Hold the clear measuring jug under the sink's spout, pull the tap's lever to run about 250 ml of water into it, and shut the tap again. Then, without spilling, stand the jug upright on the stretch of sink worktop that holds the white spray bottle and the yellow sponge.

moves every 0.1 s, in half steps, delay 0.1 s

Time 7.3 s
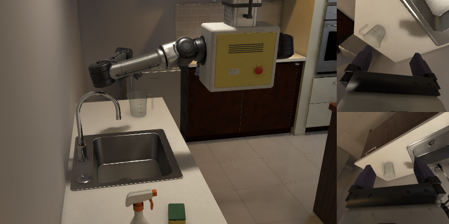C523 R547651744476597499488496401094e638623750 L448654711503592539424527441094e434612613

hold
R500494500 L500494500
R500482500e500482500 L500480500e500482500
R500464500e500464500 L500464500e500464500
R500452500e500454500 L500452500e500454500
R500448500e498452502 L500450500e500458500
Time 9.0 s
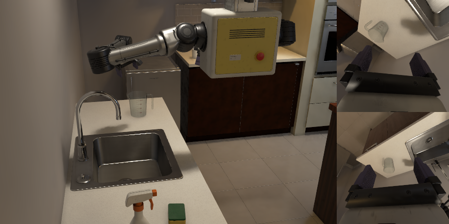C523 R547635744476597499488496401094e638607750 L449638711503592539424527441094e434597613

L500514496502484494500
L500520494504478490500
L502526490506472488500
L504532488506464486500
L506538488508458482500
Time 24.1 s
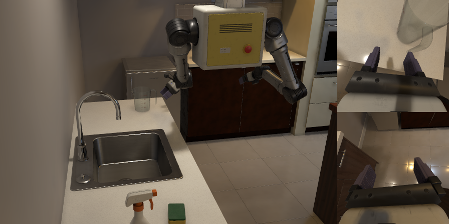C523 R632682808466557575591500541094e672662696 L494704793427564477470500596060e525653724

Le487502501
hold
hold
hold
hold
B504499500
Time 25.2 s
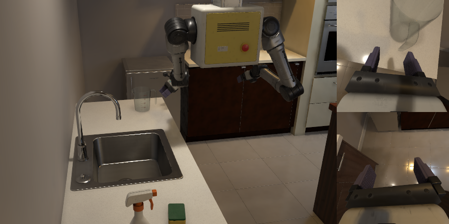C523 R629682819466557575591500541094e670662707 L491703804427564477470500596060e519653735

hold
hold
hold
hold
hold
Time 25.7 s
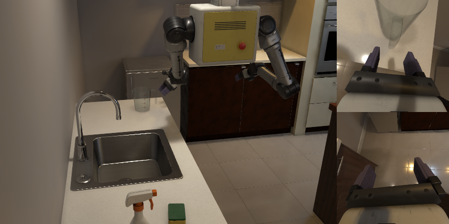C523 R628682825466557575591500541094e669662713 L490704810427564477470500595060e518653742

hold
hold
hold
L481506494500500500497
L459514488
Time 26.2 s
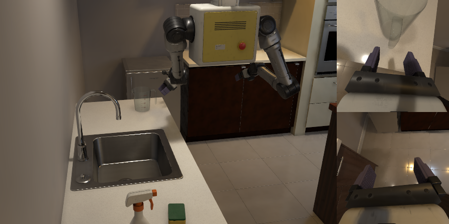C523 R628682826466557575591500541094e669662713 L490703810427564477470500595060e518653742

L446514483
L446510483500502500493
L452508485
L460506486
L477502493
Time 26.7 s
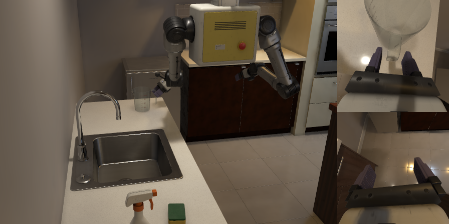C523 R628682826466557575591500541094e669662713 L478706806427564478471500596050e511657737

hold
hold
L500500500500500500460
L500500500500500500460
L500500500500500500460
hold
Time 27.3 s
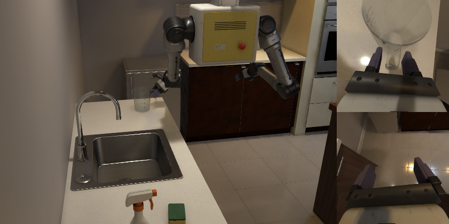C523 R628682826466557575591500541094e669662713 L475707805427564478471500596050e510657736

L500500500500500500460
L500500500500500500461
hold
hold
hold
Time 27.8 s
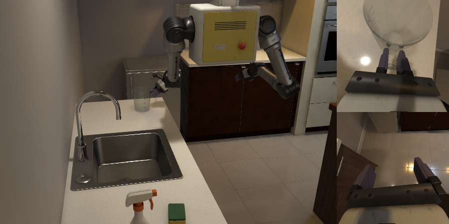C523 R628682826466557575591500541094e669662713 L475707805427564478471500596022e510657736

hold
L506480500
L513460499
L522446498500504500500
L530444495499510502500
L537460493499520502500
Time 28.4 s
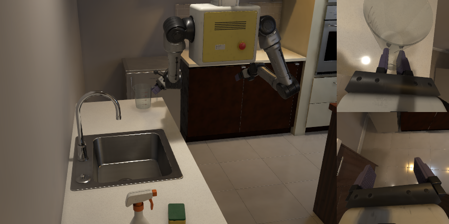C523 R628682826466557575591500541094e669662713 L478700805427565479472500596022e511659734

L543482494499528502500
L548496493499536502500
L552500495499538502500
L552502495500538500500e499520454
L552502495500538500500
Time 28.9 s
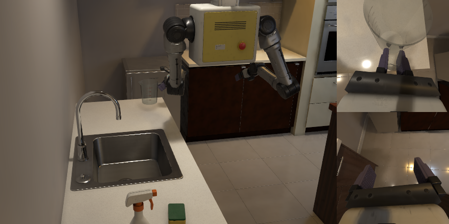C523 R628682826466557575591500541094e669662713 L490695803424564499499500600022e514664723

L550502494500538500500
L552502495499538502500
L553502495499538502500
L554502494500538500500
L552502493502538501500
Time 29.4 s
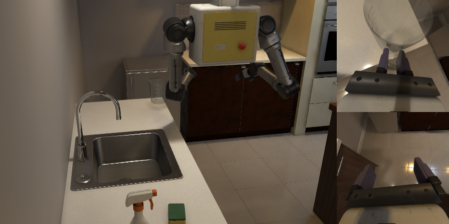C523 R628682826466557575591500541094e669662713 L504695802428565526534500594022e514668712

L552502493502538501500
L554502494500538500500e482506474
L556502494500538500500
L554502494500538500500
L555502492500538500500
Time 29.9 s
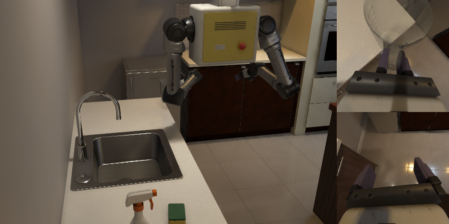C523 R628682826466557575591500541094e669662713 L518696800442565549564500577022e510670704

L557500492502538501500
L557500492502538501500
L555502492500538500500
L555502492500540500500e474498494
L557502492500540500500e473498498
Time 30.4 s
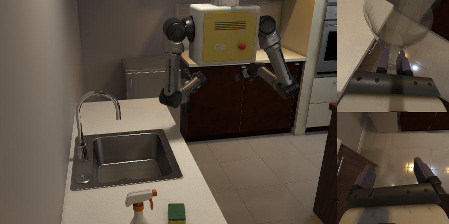C523 R628682826466557575591500541094e669662713 L533696798462565566587500549022e507671699

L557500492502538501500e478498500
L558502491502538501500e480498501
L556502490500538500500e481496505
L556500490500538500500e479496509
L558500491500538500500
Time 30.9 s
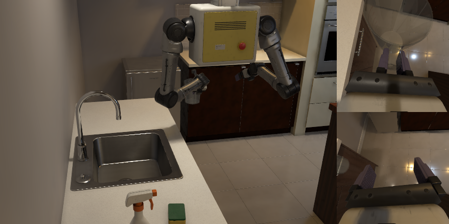C523 R628682826466557575591500541094e669662713 L548697795488565575599500516022e501670699

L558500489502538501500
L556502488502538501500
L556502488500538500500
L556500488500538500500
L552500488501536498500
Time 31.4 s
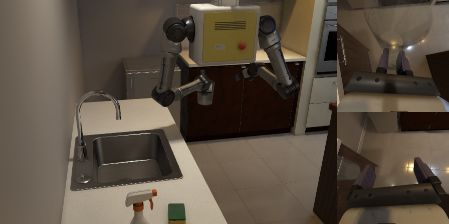C523 R628682826466557575591500541094e669662713 L564697792515565575598500480022e496669703

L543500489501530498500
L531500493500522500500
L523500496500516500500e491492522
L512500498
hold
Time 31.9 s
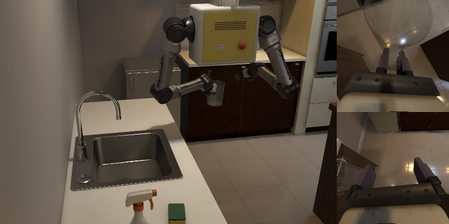C523 R628682826466557575591500541094e669662713 L574698790533565569590500457022e493667709

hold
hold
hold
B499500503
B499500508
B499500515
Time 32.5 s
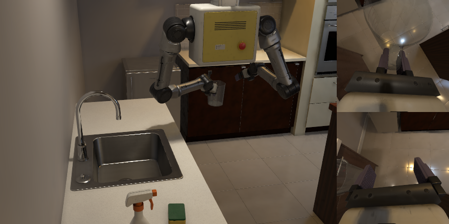C523 R628682826466557575591500541094e669662714 L574698790533565568590500456022e493667709

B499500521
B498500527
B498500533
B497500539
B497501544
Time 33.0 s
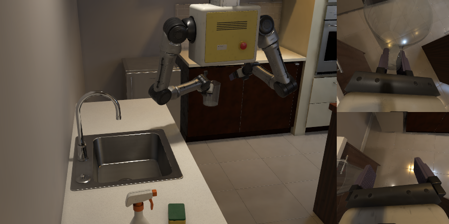C523 R617682829460557572587500549094e667662721 L566698789528565571593500464022e492667702

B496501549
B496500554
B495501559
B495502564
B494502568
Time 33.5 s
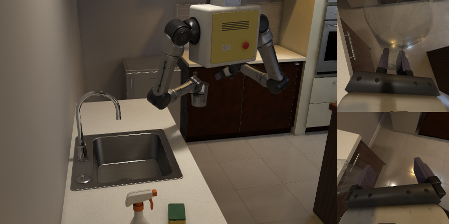C523 R590682833447557563577500564094e659662736 L548698784514565575598500482022e491667685

B494502572
L503500500503502500500 B494503575
L500500500 B493503578
B493504580
B493505583
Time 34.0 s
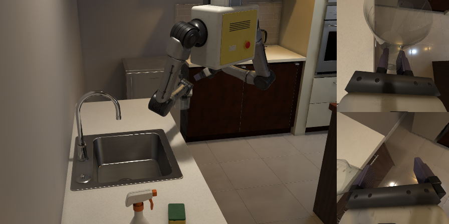C523 R551682829432557547557500582094e644662754 L524698771494564577600500508022e495667660

B493505585
B493505586
B493506587
B494507588
B494508588
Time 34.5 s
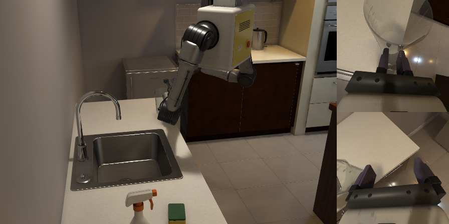C523 R508682811421557524529500596094e620662768 L500698747471564571592500538022e507667633

B495508588
B495508587
B496507585
B497507584
B497508582
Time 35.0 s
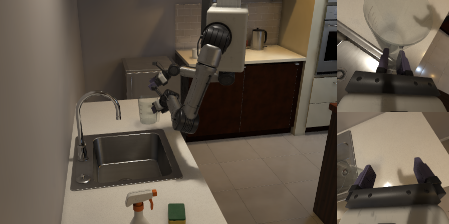C523 R471682778418557497497500600094e590662773 L483698715450564558576500565022e526667609

B497508579
B498507576
B499506573
B500506569
L500498500500498500500 B500506565
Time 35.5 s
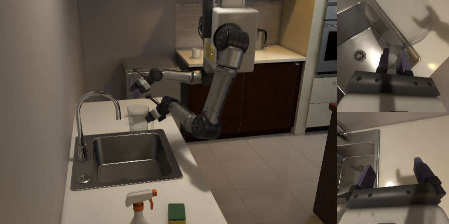C523 R446682741422557474469500595094e562662769 L476698684435564541554500584022e548667594

B499505560
B500505556
B501504552
B500503547
B500503541
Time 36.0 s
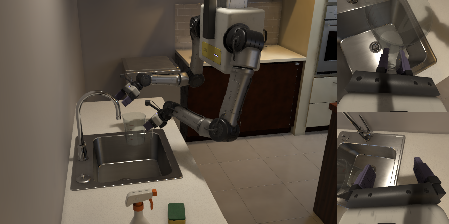C523 R434682708430557458449500586094e541662761 L476698659428564526533500594022e565667588

B501503534
B501502529
B500501523
B500501517
B500501511
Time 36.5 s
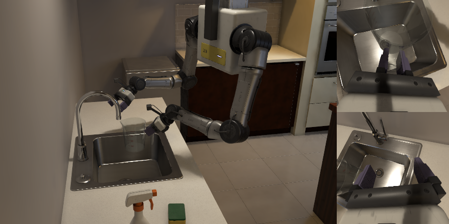C523 R431682689435557449439500579094e530662755 L478698646425564516521500598022e576667586

hold
hold
hold
hold
hold
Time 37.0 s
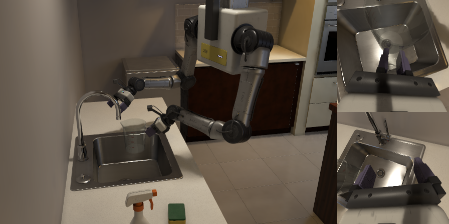C523 R430682686436557448437500578094e528662754 L479698644425564515519500598022e577667586

R484506488500496500494 L482500494
R465512474500492500481 L463500490500502500500
R441516459500488500500 L443498483499504502500
R431522449500484500471 L439500482500504503500
R425526444500482500500 L449502485502504501500
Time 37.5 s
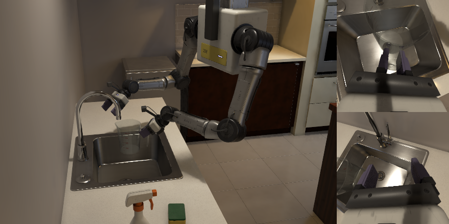C523 R422685680440557444432500573077e520661752 L470698641425564516521500598022e572666585

R420526443500482500478 L461500489
R423524446500482500500e410480450 L480498493
R428524449500484500490
R447520458500486500500
R464512471502490501500
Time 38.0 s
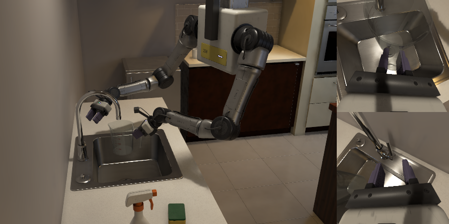C523 R402692666450557435421500562045e496656741 L464698639426564517523500597022e565663584

R482506487
L500500500
L500500500
hold
R500502497498500499497
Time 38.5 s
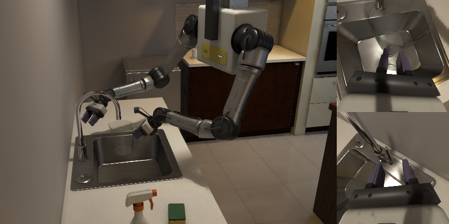C523 R399693663451557434419499559045e490654736 L464698639426564518523500597022e565663584

R494508485498500496497
R486514472498500496500
R480518463498500496500
R477518461497500498500
R474516461498500499495
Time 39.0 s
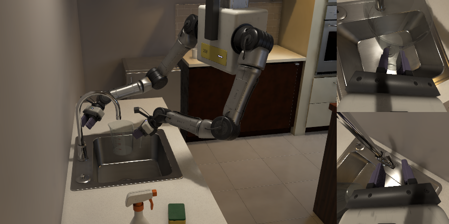C523 R396696657453557433419503559042e487654730 L464698639426564517523500597022e565663585

R475512464498500499492
R478510469
R482508477
R491504486
hold
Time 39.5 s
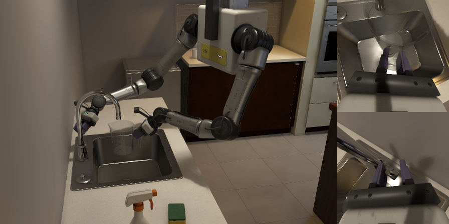C523 R390699649454557432419504559034e481651718 L464698639426564517523500597022e565663585

hold
R502500501500500500466
hold
hold
hold
hold
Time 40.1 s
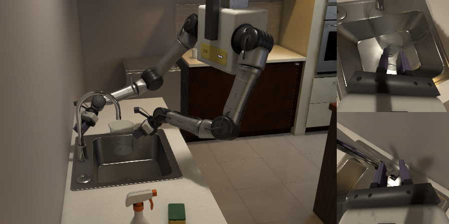C523 R390699649454557432419504559026e481651717 L464698639426564518523500597022e565663584

hold
R491500506502502501500
hold
hold
hold
R496500509500502510500
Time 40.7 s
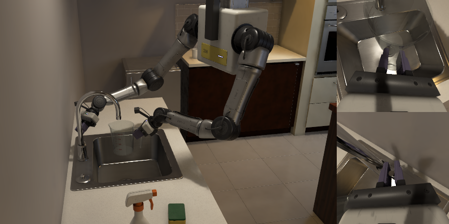C523 R391699648454557432419505559011e481652717 L464698639426564517523500597022e565663584

R503500510497500520500
R512500511496500532500
R516500512494502538500
R518502513495502541500
R518504513496502539500
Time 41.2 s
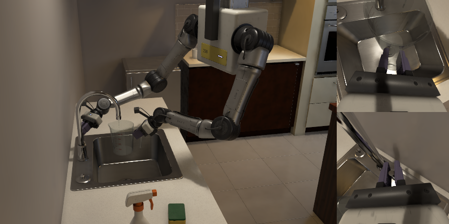C523 R394699648445545429419494558011e487656720 L464698639426564518523500597022e565663584

R512504511498502533500
R504504511501502523500
R500504510502502514500
hold
hold
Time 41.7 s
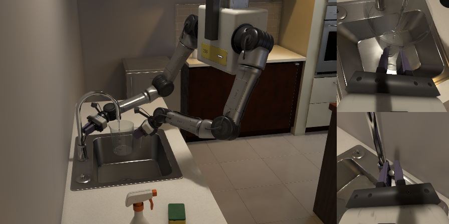C523 R398699649438529427422479559011e496661719 L464698639426564517523500597022e565663584

hold
hold
hold
hold
hold
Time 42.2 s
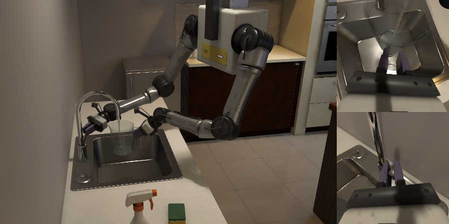C523 R398699649437528427422479559011e496661719 L464698639426565517523500597022e565663584

hold
hold
hold
hold
hold
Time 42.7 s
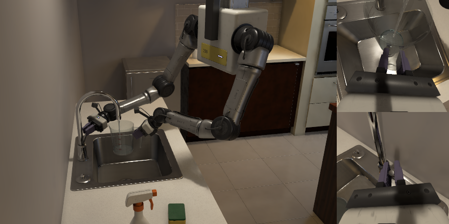C523 R398699649437528427422479559011e496661718 L464698639426565517523500597022e565663584

hold
hold
hold
hold
hold
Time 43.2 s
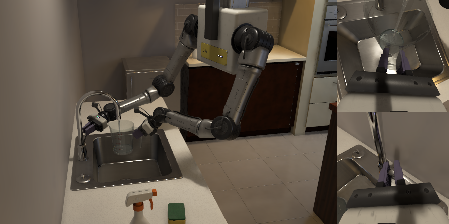C523 R398699649437528427422479559011e496661718 L464698639426565517523500597022e565663584

hold
hold
hold
hold
hold
